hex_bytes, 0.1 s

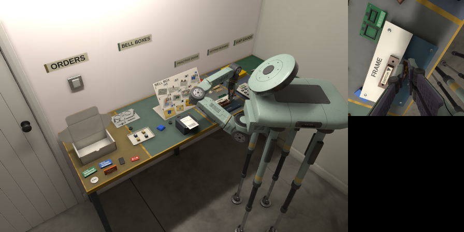R 399 1137 1526, 0 100 0, 86 0 -51, 7. Base. Camera 1221, -1 65 76, 100 2 0

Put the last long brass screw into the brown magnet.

8027FF81D800800800FFB800800800
